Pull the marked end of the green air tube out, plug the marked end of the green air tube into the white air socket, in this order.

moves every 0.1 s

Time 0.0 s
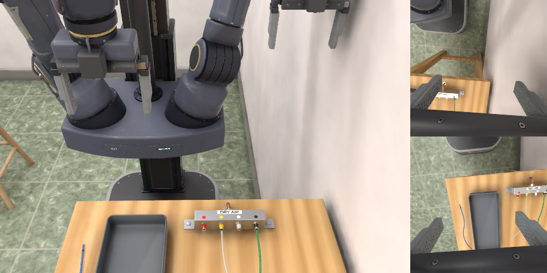C541 R462590369500600500600500503110e409548425 L548587419500600500600500503110e527545492

R499499501 L499499501500500500489
L497502496
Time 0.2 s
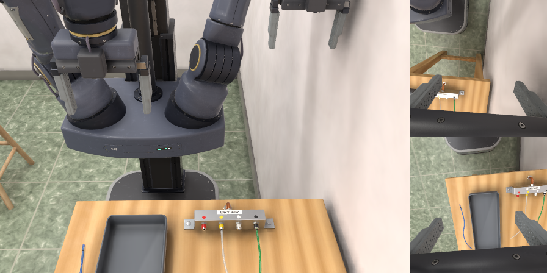C541 R462590369500600500600500503110e409548425 L548587419500600500600500503110e527545492

L494507488500500500478
L491514478
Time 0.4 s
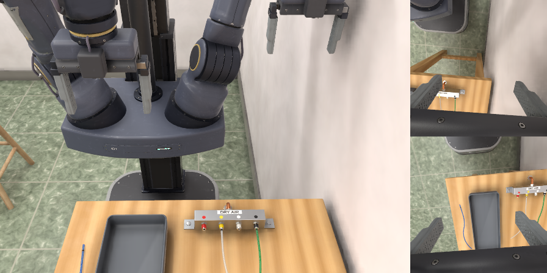C541 R462590369500600500600500503110e409548425 L547589415500600500600500503108e527544491

L488519469500500500467
L486523463
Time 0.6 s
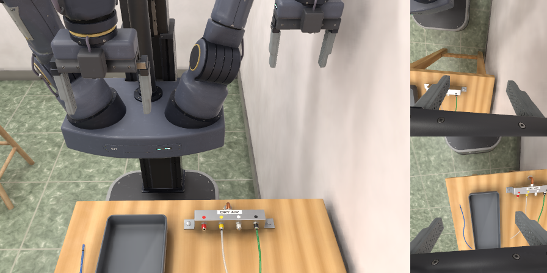C541 R462590369500600500600500503110e409548425 L544594408500600501600500503079e529544486

L484525459499500500480
L484526458
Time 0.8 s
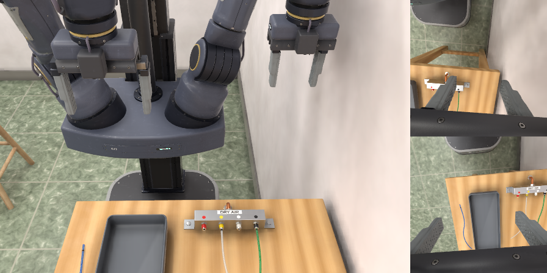C541 R462590369500600500600500503110e409548425 L541599399500600501600500503066e532543479

L483527457499500500489
L483527456
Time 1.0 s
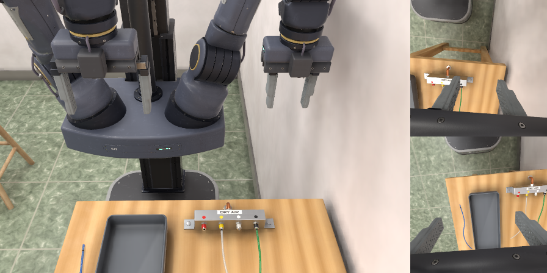C541 R462590369500600500600500503110e409548425 L538605390500600501600500503055e534543470

L483527456499500500489
L484527456
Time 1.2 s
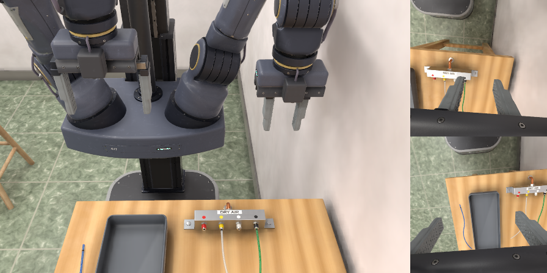C541 R462590369500600500600500503110e409548425 L535611380500600500600500503044e536544460

L484528458499500500489
L485531460
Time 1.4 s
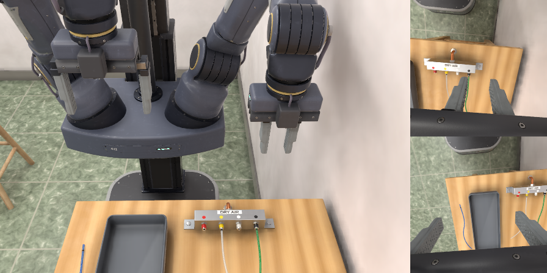C541 R462590369500600500600500503110e409548425 L532617371500600500600500503033e537545451

L486536462500500500489
L488540467
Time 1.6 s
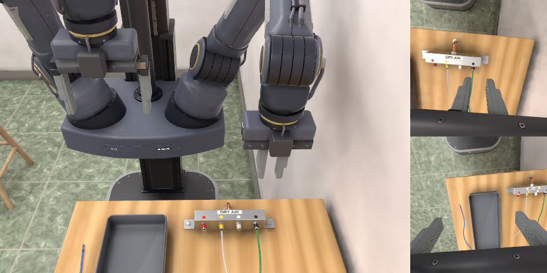C541 R462590369500600500600500503110e409547425 L529625363500600501600500503022e537548441

L490543472
L492544479
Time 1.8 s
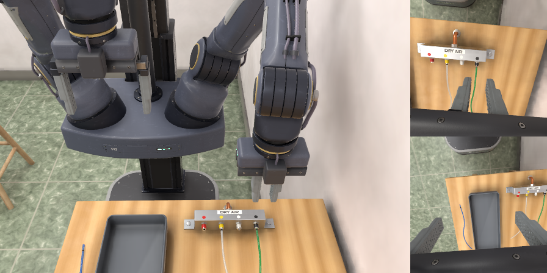C541 R462590369500600500600500503110e409547425 L527635358500600501600500503022e537551433

L494542486
L497534493
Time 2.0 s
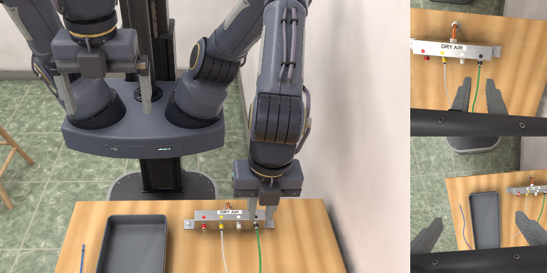C541 R462590369500600500600500503110e409547425 L526643355500600501600500503022e537554428

L499525498
L500515500
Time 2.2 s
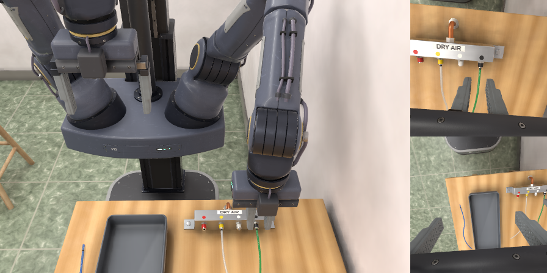C541 R462590369500600500600500503110e409547425 L526648355500600501600500503022e537556425

hold
hold
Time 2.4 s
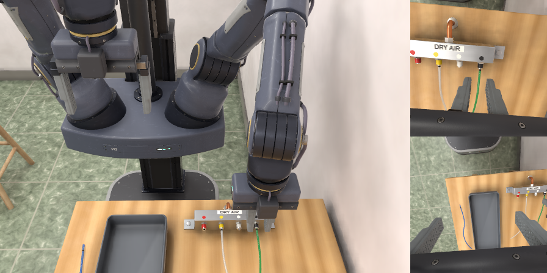C541 R462590369500600500600500503110e409547425 L526649355500600501600500503022e537556425

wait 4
L499498502
hold
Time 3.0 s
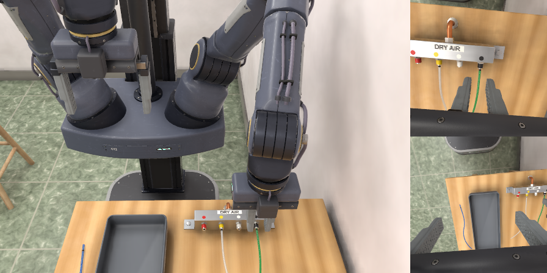C541 R462590369500600500600500503110e409547425 L526649355500600500600500503022e537556425

hold
hold
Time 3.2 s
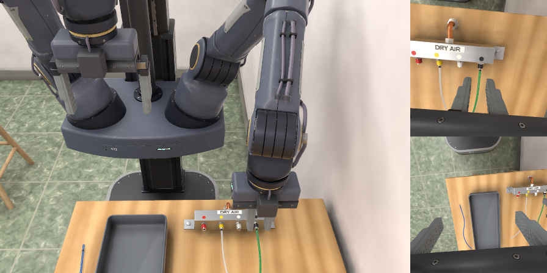C541 R462590369500600500600500503110e409547425 L526648355500600500600500503022e537556425

L499505500
L499512500
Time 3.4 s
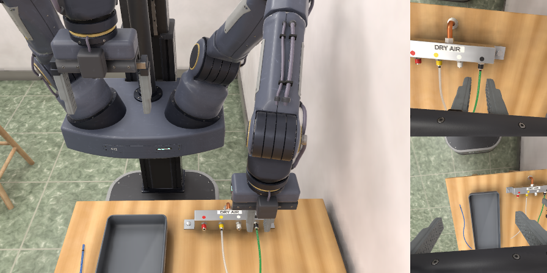C541 R462590369500600500600500503110e409547425 L526650355500600500600500503022e537556425

L500517500
L500517500
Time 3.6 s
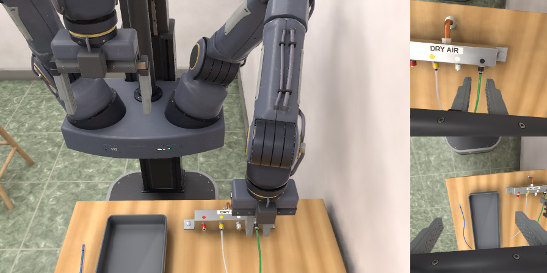C541 R462590369500600500600500503110e409547425 L526654355500600501600500503022e537558423

L500514500
L500510500
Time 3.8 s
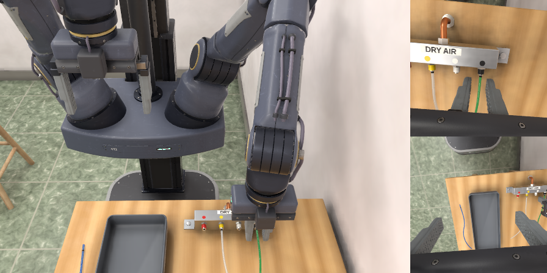C541 R462590369500600500600500503110e409547425 L526657354500600501600500503022e538559422

L500505501
hold
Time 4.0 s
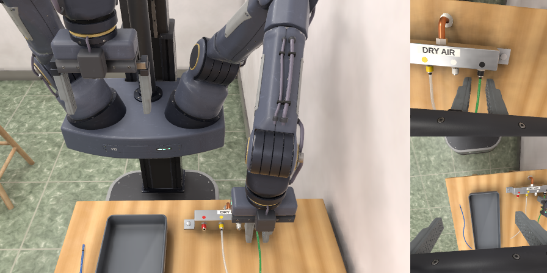C541 R462590369500600500600500503110e409547425 L526658354500600501600500503022e538559421

hold
L499499501499500500478
hold
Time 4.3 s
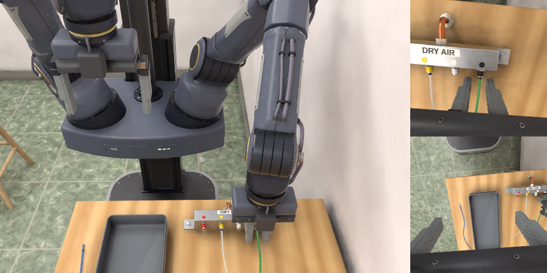C541 R462590369500600500600500503110e409547425 L526658354500600500600500503022e538559421

hold
hold
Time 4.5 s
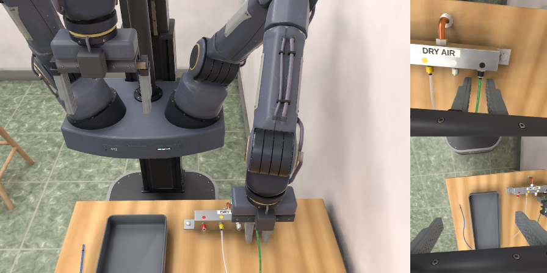C541 R462590369500600500600500503110e409547425 L526658354500600500600500503022e538559421

hold
hold
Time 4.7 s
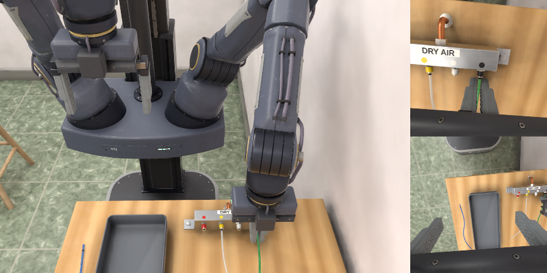C541 R462590369500600500600500503110e409547425 L526658354500600500600500503004e538559421

hold
hold
L499499499
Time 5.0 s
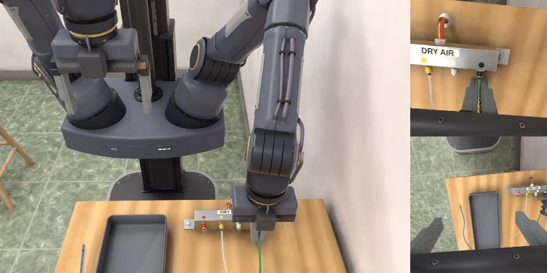C541 R462590369500600500600500503110e409547425 L526658354500600500600500503003e538559421

L499499497
L499499494
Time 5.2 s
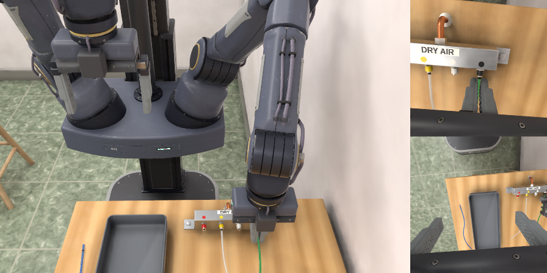C541 R462590369500600500600500503110e409547425 L526658354500600500600500503003e538559421

L499499492
L499499491
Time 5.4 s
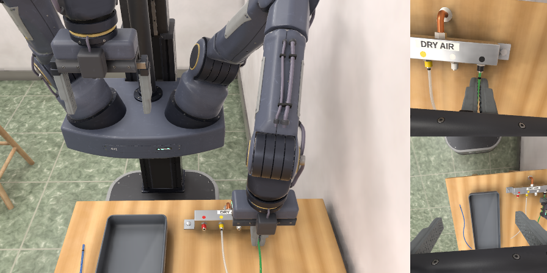C541 R462590369500600500600500503110e409548425 L526658352500600500600500503003e538560420

L498499491
L496499493
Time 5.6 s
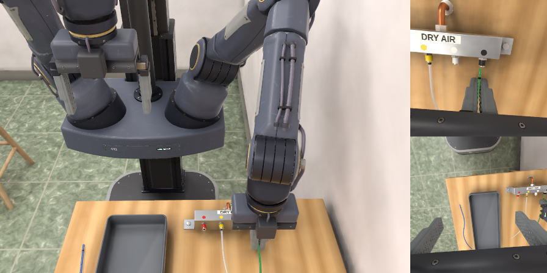C541 R462590369500600500600500503110e409548425 L526658350499600500600501503003e537561418

L494499494
L489499496
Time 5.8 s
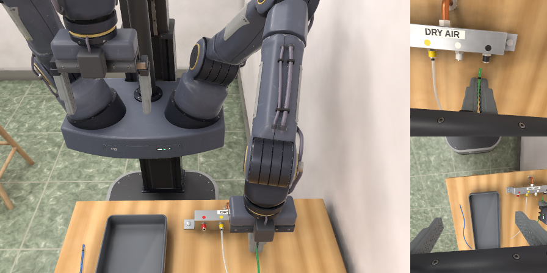C541 R462590369500600500600500503110e409547425 L525658349500600500600500503003e537561417

L485499498
L483499502
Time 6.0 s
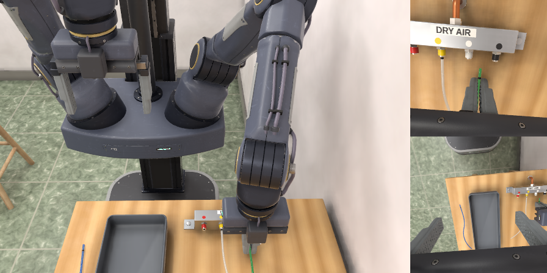C541 R462590369500600500600500503110e409547425 L521658348500600500600500503003e535562416

L486499505
L490499506
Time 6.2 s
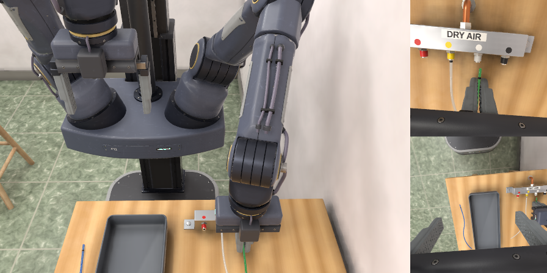C541 R462590369500600500600500503110e409547425 L518658349500600500600500503003e534561416

L494499505
hold
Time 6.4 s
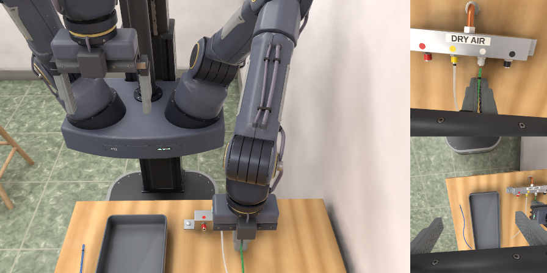C541 R462590369500600500600500503110e409547425 L518658350500600500600500503003e534560417

L499499502
hold
hold
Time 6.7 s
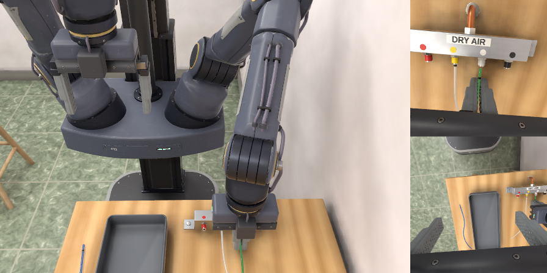C541 R462590369500600500600500503110e409547425 L518658350500600500600500503003e534560417

hold
L500499502
L500499503
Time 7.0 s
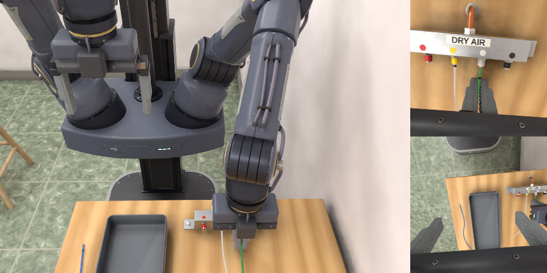C541 R462590369500600500600500503110e409547425 L518658350500600500600500503003e534560417

L500499504
L499499505
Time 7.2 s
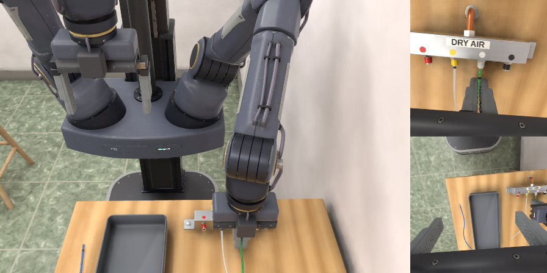C541 R462590369500600500600500503110e409547425 L518658351500600500600500503003e534560418

L499499506
L500499505
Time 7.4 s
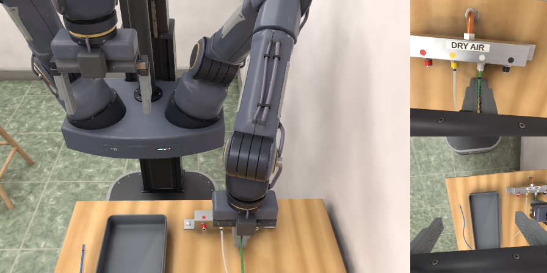C541 R462590369500600500600500503110e409547425 L518658352500600499600500503003e534559418

L499499506
L499499507e503501501
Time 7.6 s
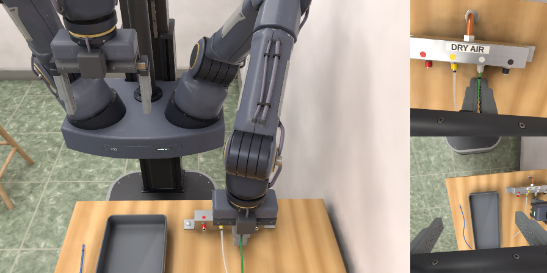C541 R462590369500600500600500503110e409547425 L518658353500600499600500503003e534559419

L499499507
L499499507
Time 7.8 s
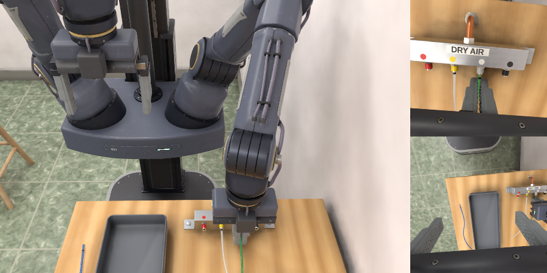C541 R462590369500600500600500503110e409548425 L518658353500600499600500503003e535559420

L499499508
L499499509
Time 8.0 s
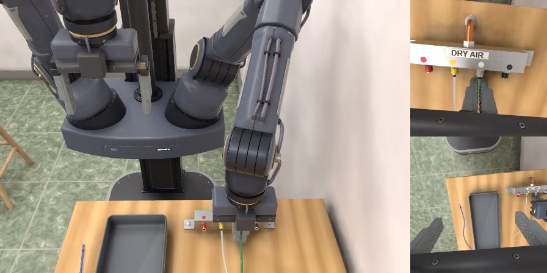C541 R462590369500600500600500503110e409548425 L518658354500600499600500503003e535559420

hold
hold
hold
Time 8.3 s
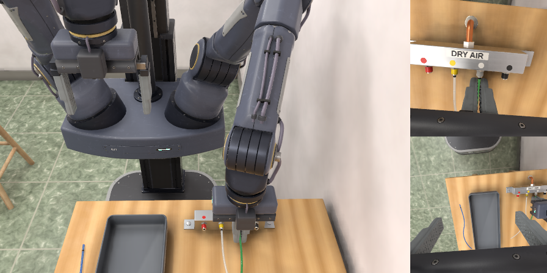C541 R462590369500600500600500503110e409548425 L518658354500600498600500503003e535558421

L499499503
L499499501
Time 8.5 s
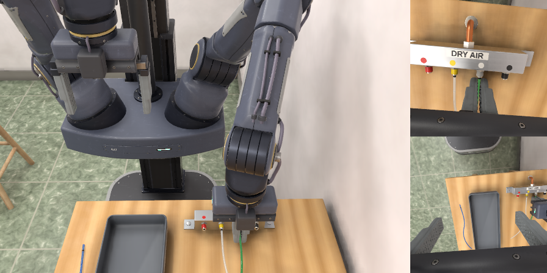C541 R462590369500600500600500503110e409548425 L518658354500600499600500503003e535558420

hold
L499499500
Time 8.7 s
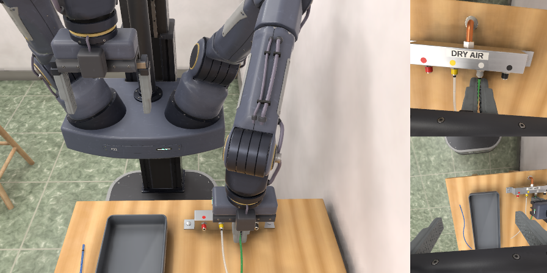C541 R462590369500600500600500503110e409548425 L518658354500600499600500503003e535559420

hold
hold
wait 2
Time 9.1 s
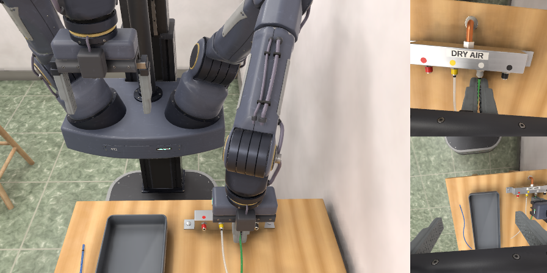C541 R462590369500600500600500503110e409548425 L518658354500600500600500503003e535559420

hold
L499499499
hold
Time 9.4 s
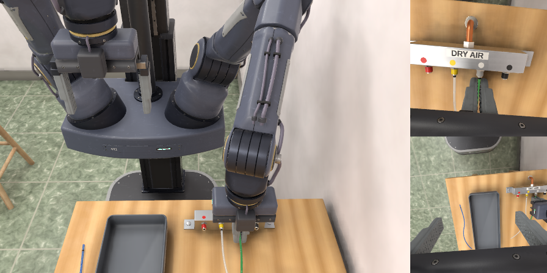C541 R462590369500600500600500503110e409548425 L518658354500600500600500503003e535559420

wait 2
L499499500500500500519
hold
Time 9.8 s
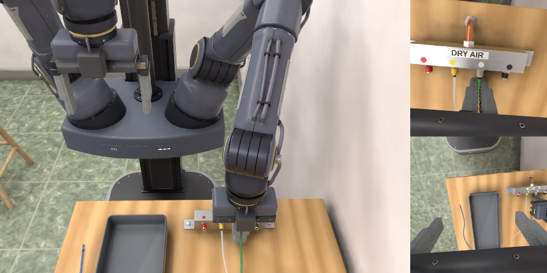C541 R462590369500600500600500503110e409548425 L518658354500600500600500503003e535559419

hold
hold
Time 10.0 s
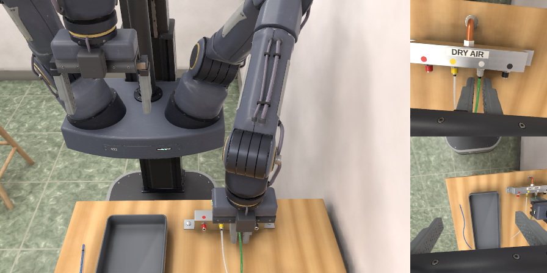C541 R462590369500600500600500503110e409548425 L518658354500600500600500503020e535559419

hold
hold
L500498501
